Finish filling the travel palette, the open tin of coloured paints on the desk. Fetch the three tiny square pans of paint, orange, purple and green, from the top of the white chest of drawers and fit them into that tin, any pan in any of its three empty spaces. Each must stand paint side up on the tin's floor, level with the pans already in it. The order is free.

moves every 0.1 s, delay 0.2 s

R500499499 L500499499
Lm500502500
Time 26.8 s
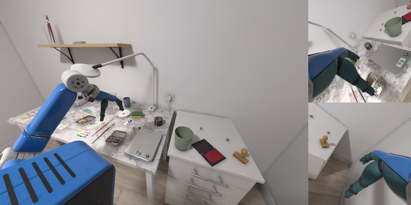C530 R641592272500600500560500580096t515488623i521606624m504606625e622580178 L443580356500600500440500420096t515512623i521394624m504394625e386588296 E536528

Li498500500m500519499
Li496500500m500544485
Li495500500m501555462
Lm502540457
Li498500500m502517469
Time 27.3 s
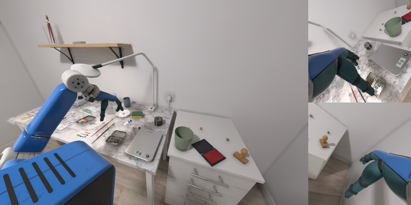C530 R641592272500600500560500580096t515488623i521606624m504606625e622580178 L443580356500600500440500420085t515512623i518395624m504428617e386588296 E536528

Lm501504487
Lm500501494
Lm500500496
Rm500498500
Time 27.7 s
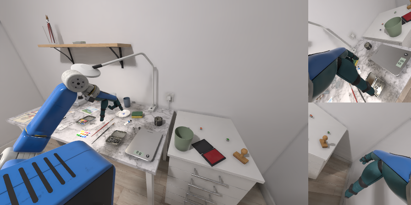C530 R641592272500600500560500580096t515488623i521606624m504606625e622580178 L443580356500600500440500420071t515512623i516395624m506456579e386588296 E536528

Ri498500500m500481499
Ri496500500m500456485 Lm500500499
Ri495500500m501445462
Rm502460457
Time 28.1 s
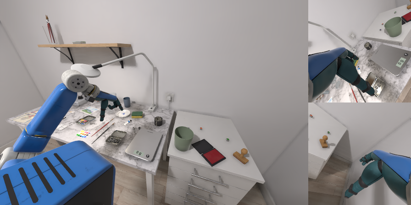C530 R641592272500600500560500580096t515488623i520606624m504593625e622580178 L443580356500600500440500420072t515512623i516394624m506456575e386588296 E536528

Ri498500500m502483469
Rm501496487
Rm500499493
hold
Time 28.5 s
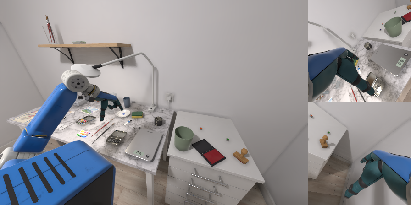C530 R641592272500600500560500580072t515488623i516605624m506544580e622580178 L443580356500600500440500420072t515512623i516394624m506456574e386588296 E536528

Rm500500497 B503497503
B511490511
L501498499 B522481521
B532473530
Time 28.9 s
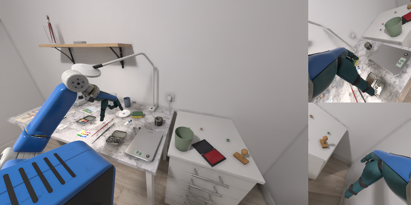C530 R642591272500600500560500580072t515488623i516605624m506544575e622580177 L443580356500600500440500420072t515512623i516394624m506456574e387588296 E536528

R506503499 B540467537
B544464542
B545463543
B543465541
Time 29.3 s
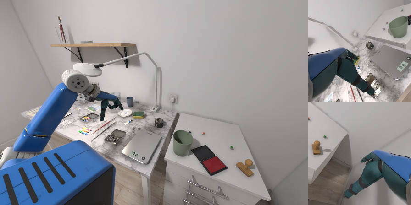C530 R642592272500600500560500580072t515488623i516605624m506544574e619580175 L444580356500600500440500420072t515512623i516394624m506456574e385587297 E536528

B538470536
B530476529
B520483519
B508493508
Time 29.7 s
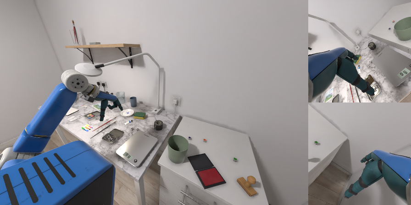C530 R641592272499600500560501580072t515488623i516605624m506544574e618580176 L442579356500600500440500420072t515512623i516394624m506456574e383588296 E536528

hold
hold
hold
hold
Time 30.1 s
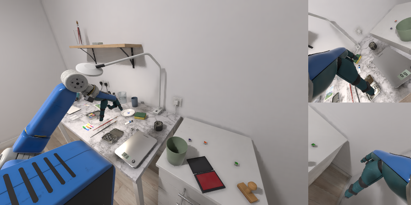C529 R641592272500600500560500580072t515488623i516606624m506544574e621580179 L442579357500600500440500420072t515512623i516394624m506456574e385588296 E536528

hold
hold
hold
hold
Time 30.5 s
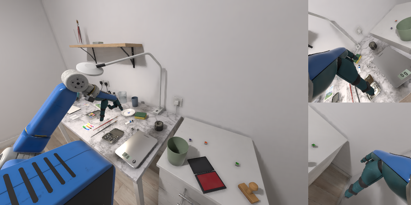C530 R641592272500600500560500580072t515488623i516606624m506544574e622580178 L443580356500600500440500420072t515512623i516394624m506456574e386588295 E536528

hold
hold
E493503
E471514
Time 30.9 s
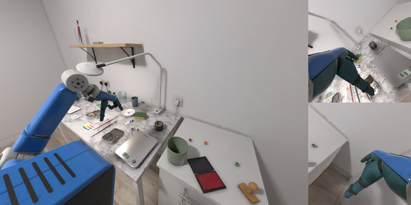C530 R641592272500600500560500580072t515488623i516606624m506544574e622580178 L443580356500600500440500420072t515512623i516394624m506456574e386588295 E536528

E438530
E408544
E391552
E393551
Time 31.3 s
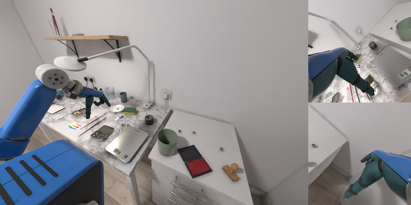C534 R632589294500600500547500588072t515488623i516606624m506544574e627577198 L422577347500600500453500412072t515512623i516394624m506456574e376585278 E527532

E416541
E450524
hold
hold
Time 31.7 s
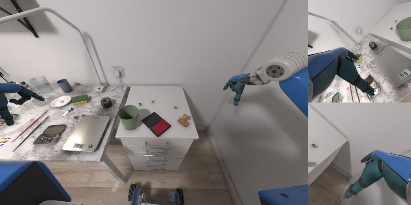C545 R593584342500600500509500600072t515488623i516606624m506544574e625572252 L379572310500600500491500400072t515512623i516394624m506456574e363580228 E505543

hold
hold
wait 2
R494501501501492500500t500508502i500493502 L508502506500506500500t500492502i500507502
R487504504501485501500t500512501i500489501 L517506514501513500500t500488501i500511501
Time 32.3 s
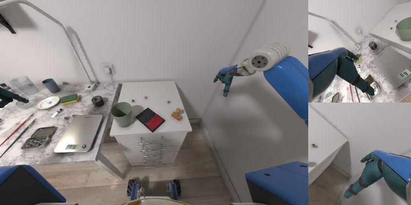C547 R583583350500600500502500600072t515488623i516606624m506544574e623571263 L373571300500600500499500400072t515512623i516394624m506456574e363579218 E500545

R480507508501481501500t500512501i500488501 L525510522501516499500t500488501i500512501
R475509510501481501500t500510498i500488495 L530513527501516499500t500490498i500512495
R471510511501481501500t500509493i500488488 L534515531501516499500t500491493i500512488
R469511511501481501500t500512485i500488483 L537516533501516499500t500488485i500512483
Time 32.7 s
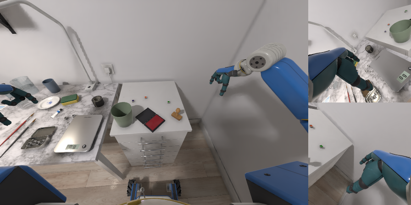C547 R579584351500600500488500599058t515497625i516596626m506544574e621573265 L377573304500600500487500401057t515503625i516404626m506456574e362579221 E500545

R468510511501481501500t501511484i501490487 L537517534501516499500t501489484i501510487
R468511511501481501500t501511489i501490494 L538516534502516499500t501489489i501510494
R468511511501481501500t501512495i501490499 L538516534502516499500t501488495i501510499
R468511511501481501500i501495500 L538516534502516499500i501505500
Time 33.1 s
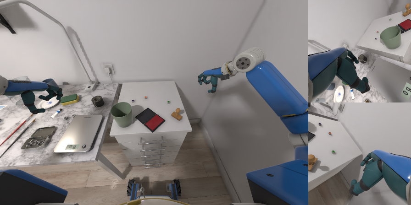C547 R565590357498600501458498591032t516514611i516577609m506544574e616577271 L393581319501600500462501407032t516486611i516423609m506456574e361575231 E500545

R469512511501481501500t500503499i500495500 L538516534502516498500t500497499i500505500
R470513511502481501500 L539516534502517498500
R471515511502481501500t500499500i500498500 L539517534502517499500t500501500i500502500
R471517511501481501500t500502500 L539517534502516499500t500498500
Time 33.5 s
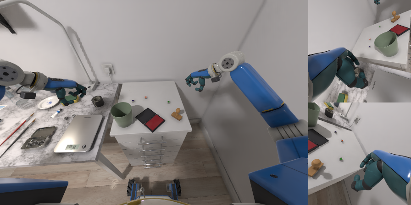C547 R552595362497600501435497576017t517525606i517569608m506544574e608581280 L409588333503600501442503418016t517476606i517431608m506456574e363574245 E500545

R472519510501481501500t501503500 L538518534501516499500t501497500
R473520509501481502500t500500499i500498499 L538519534501516499500t500500499i500502499
R475523509501481502500t500502499i501496498m500500498 L537521533502516499500t500498499i501504498m500500498
R477524508501481501500t500501500i500499500m500500499 L536523532502516499500t500499500i500501500m500501500
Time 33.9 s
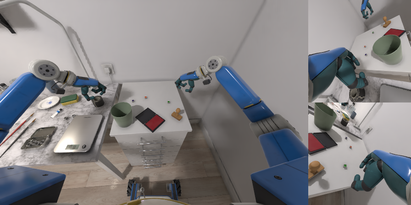C547 R540602367495600502417495555015t517525606i517567608m506544574e599584287 L425596347505600501425504434015t517475606i517433608m506456574e371579264 E500545

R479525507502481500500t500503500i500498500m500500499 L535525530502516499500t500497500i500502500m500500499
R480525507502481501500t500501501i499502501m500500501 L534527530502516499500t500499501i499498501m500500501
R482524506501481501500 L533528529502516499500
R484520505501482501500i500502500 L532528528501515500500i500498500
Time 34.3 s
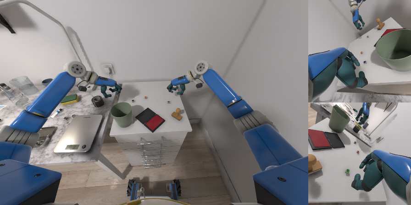C547 R531611370493600501406493534013t517527606i518565607m506544573e589586293 L438604359506600501413506451012t517473606i518435607m506457573e384585280 E500545

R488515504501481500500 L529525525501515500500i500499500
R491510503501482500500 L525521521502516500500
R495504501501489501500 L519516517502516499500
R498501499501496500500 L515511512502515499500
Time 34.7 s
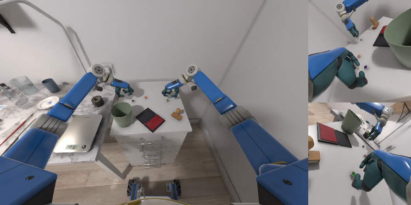C547 R523622373492600500400492504013t517528607i517566607m506544574e577585299 L453618372508600500404508475012t517472607i517434608m506457574e400586293 E500545

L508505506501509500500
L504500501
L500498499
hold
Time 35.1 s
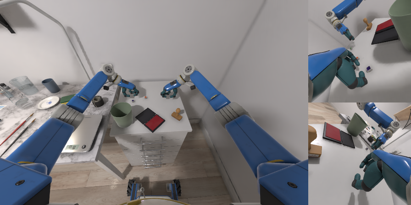C547 R521624374491600500401491494013t517528607i518567607m506544574e573583301 L459623378509600500401509494012t517472607i517433608m506457574e412583300 E500545

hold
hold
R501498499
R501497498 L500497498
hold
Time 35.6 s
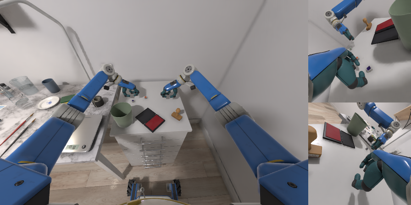C547 R522624374491600500401491494013t517528607i518567607m506544574e573583301 L459623378509600501401509494012t517472607i517433608m506457574e412583301 E500545

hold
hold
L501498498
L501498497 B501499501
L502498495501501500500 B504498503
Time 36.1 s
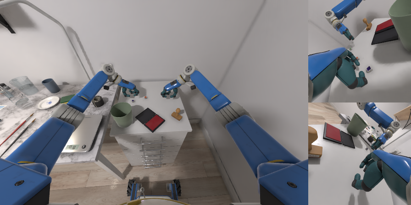C547 R522623374491600501401491494013t517528607i518567607m506544574e573583301 L459623378509600501401509494012t517472607i517433608m506457574e412583301 E500545

L504499493 B507497505
L506500492500502500500 B509496507
L506500491 B511495509
L507498489500502500500 B513495510
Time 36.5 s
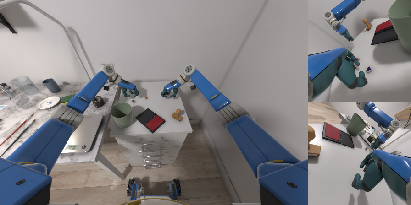C547 R522623374491600501401491494013t517528607i518567607m506544574e573583301 L460623376509600502400509495012t517472607i517433608m506457574e411584300 E500545

L507498488500502500500 B513495510
L507499488500503500500 B512495510
L506498488 B512495510
L506498489500502500500 B511495509
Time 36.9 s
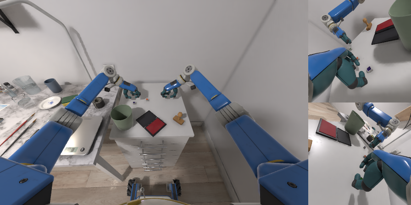C547 R522623374491600500401491494013t517528607i518567607m506544574e573583302 L462623373509600501400509498012t517472607i517433608m506457574e409586298 E500545

L504499491 B509496507
L503499494499501500500 B506497505
L502498496 B503498503
L501497497
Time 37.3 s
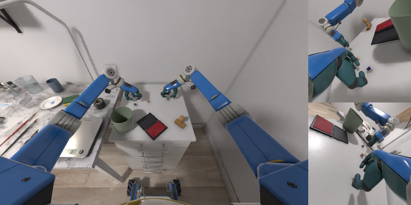C547 R522623374491600500401491494013t517528607i518567607m506544574e573583301 L465623368508600501400508501012t517472607i517433608m506457574e408588296 E500545

hold
R500498498
hold
hold
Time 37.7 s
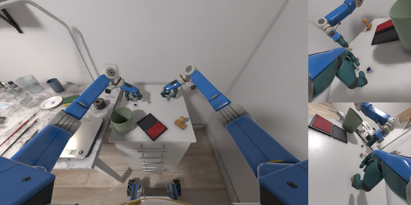C547 R522623374491600501401491494013t517528607i518567607m506544574e573583301 L465623367508600500400508501012t517472607i517433608m506457574e408589296 E500545

hold
R501503502501502500500 L501503495
R502509505502504500500 L501509492
R503514506502505500500 L501514491
R503514505502504500500 L501515492
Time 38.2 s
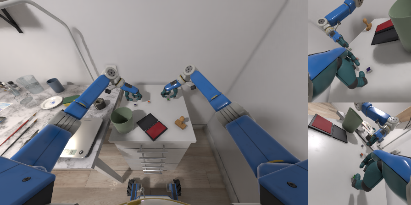C547 R522623374491600501401491494013t517528607i518567607m506544574e573583301 L465623367509600500400509501012t517472607i517433608m506457574e408589296 E500545

R502511503 L501512495
R501508500501501500500 L500508497
R500504499 L500503499
hold
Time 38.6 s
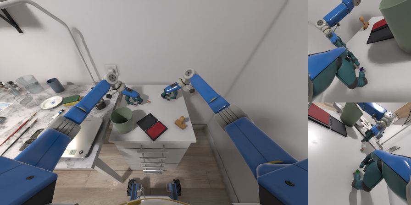C547 R523629376492600503400492500013t517528607i518567607m506544574e573586300 L465629364508600500400508501012t517472607i517433608m506457574e407593293 E500545

hold
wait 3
R499498499
hold
hold
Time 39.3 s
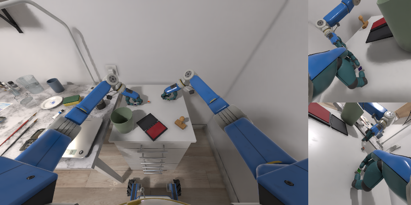C547 R523631377492600504400492500013t517528607i518567607m506544574e573586300 L465631364509600500400509501012t517472607i517433608m506457574e407593293 E500545

hold
Rt500505500i500495501 Lt501495500i501505500
hold
Rt501504500i501495500 Li500505500
Ri501494500 Li500505500
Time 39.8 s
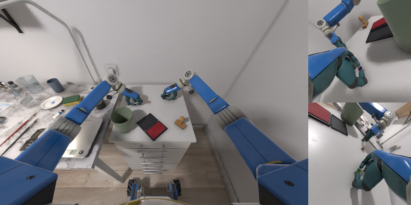C547 R523631377492600504400492500009t517530607i518564608m506544574e573586300 L465631364509600500400509501008t517470607i518436608m506457574e407593293 E500545

Ri501494500 Lt500499500i500505500
Rt500502500i500497500 Lt500498500i501505500
Rt500500499i500499499 Lt500501499i500501499
Rt500502498i500498498m500500498 Lt500498498i500502498m500500498
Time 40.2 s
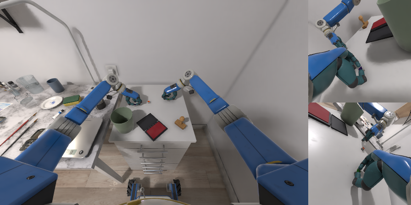C547 R523631377492600504400492500004t518532607i518559609m506544574e573586300 L465631364509600500400509501003t518468607i518441608m506457574e407593293 E500545

Rm500500497 Li500503498m500500497
Rt501504498i501496498m500500497 Li500502499m500500497
R500496499i501495498m500500497 L501496499t500496498i501504498m500500497
R500493499t500504498i501494497m500500497 L501493499i501505498m500500497
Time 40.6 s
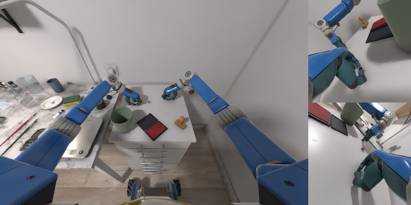C547 R523631377492600504400492500004t518533606i518559608m506544572e573586300 L465631364509600500400509501003t518467606i518441608m506457572e407593293 E500545

R500485499t500505498i501493497m500500497 L500486499t500495498i501506498m500500497
R501476498 L500477499i501507497m500500497
R501465499m500500497 L500467499
R500456499499500500500 L500458499m500500497
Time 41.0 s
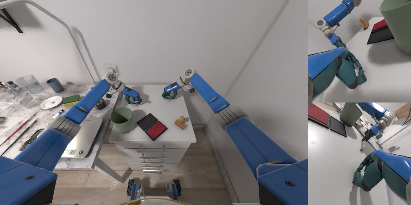C547 R523627377492600504400492500004t518533607i518559608m506544568e573585300 L465627364509600500400509501003t518467606i518441608m506457568e407592293 E500545

R500449497m500500497 L499452498
R502445493 L499446495
R508451482499500501500 L495452485m500499498
R516467466m500501498e533502486 L489465469
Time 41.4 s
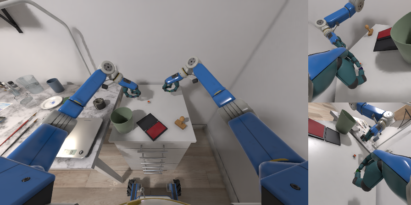C547 R523609376492600503400492500004t518533607i518558608m506544565e575579302 L465610364509600500400509501003t518467607i518441608m506456565e405586296 E500545

R522483453499501500500 L483480456
R524493446 L480491450e465508469
R524498445 L480497449
R524500445498499501500 L480499450
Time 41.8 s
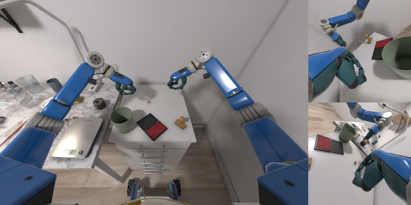C547 R528598365492600503400492501004t518533607i518558608m506545563e587579296 L461598353508600501400508501003t518467607i518441608m506456563e397584291 E500545

R524500446 L482500455
R523500449498500500500 L485500462499501500500
R521500454 L490500472
R518500461498500500500 L495500486
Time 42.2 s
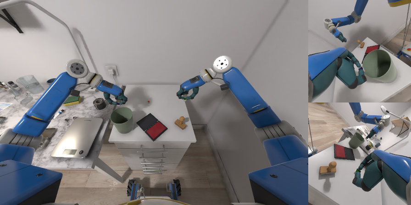C547 R537597343491600502400491501004t518533607i518558608m506545563e603586282 L453597334508600501400508501003t518467607i518441608m506455563e383587277 E500545

R512500473
R506500486
hold
hold
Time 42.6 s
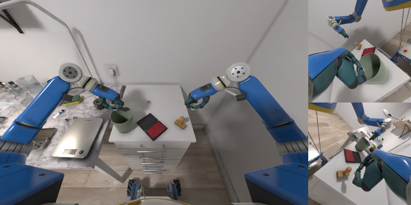C547 R544597327492600501400492502004t518533607i518558608m506545563e612588269 L450598327508600500400508501003t518467607i518441608m506455563e379588272 E500545

hold
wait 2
R500499500
hold
hold
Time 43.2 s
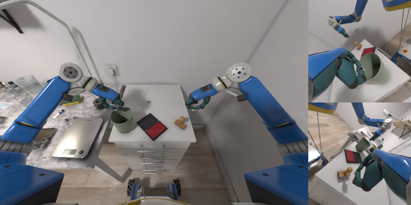C547 R545598326491600500400491502004t518533607i518558608m506545563e613588268 L450598327508600500400508502003t518467607i518441608m506455563e379588272 E500545

hold
B496502500
B485508501
B472516503
B463521504
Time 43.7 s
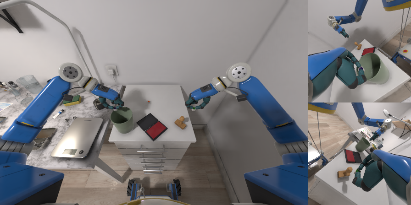C547 R545598326491600500400491502004t518533607i518558608m506545563e613588268 L450598327508600500400508502003t518467607i518441608m506455563e379588271 E500545

B463521503
B470516502
B484508501
B496504501
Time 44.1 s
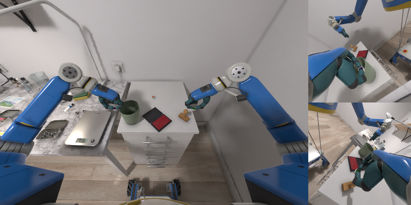C547 R544597326492600500400492501004t518533607i518558608m506545563e613588269 L449597327508600500400508502003t518467607i518441608m506455563e379588273 E500545

Rt499506497 B500505500
B500510500
B499517500
B499523500
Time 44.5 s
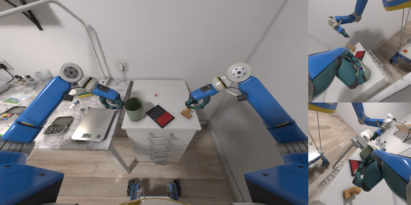C547 R545598326492600500400492502004t518533607i518558608m506545563e613588268 L450598328508600500400508502003t518467607i518441608m506455563e380588272 E500545

B498528500
B498532500
B498536499
B498541499
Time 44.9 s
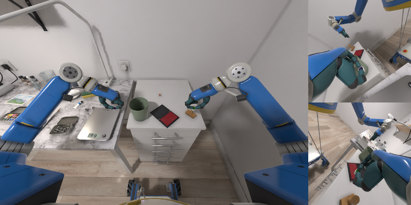C547 R544598326491600500400491502004t518533607i518558609m506545563e610588269 L449597327508600500400508502003t518467607i518441608m506455563e376588272 E500545

B497546500
B497550500
B496554500
B496557499
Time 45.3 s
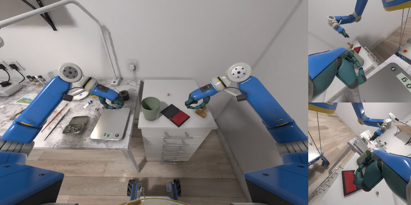C547 R544598326491600500400491501004t518533607i518558609m506545563e612588268 L449598327508600500400508501003t518467607i518441608m506455563e378588272 E500545

B496560499
B496563500
B496567500
B496568499
